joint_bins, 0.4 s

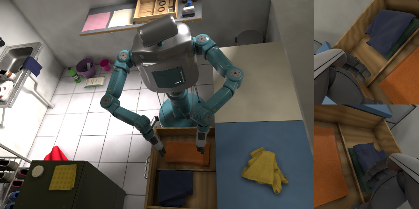R joints 87 26 -75 83 63 -72 27, 613 -95 845, -15 -8 -99, 87 46 -17, 50, tips 15 15 124, 21 79 125, 4 79 125. L joints 95 31 -82 80 68 -73 36, 630 151 869, -21 5 -98, -95 24 21, 50, tips 15 -14 124, 21 -79 125, 4 -79 125. Torso joints 206. Base. Camera 1227 186 2121, -58 -18 -79, 2 97 -24

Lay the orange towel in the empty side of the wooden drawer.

132 146 132 140 156 135 79 138 128 128 128 128 128 128 128 128 128 137 143 136 161 135 116 131 139 128 128 128 128 128 128 129 127 128 128 128 128 128
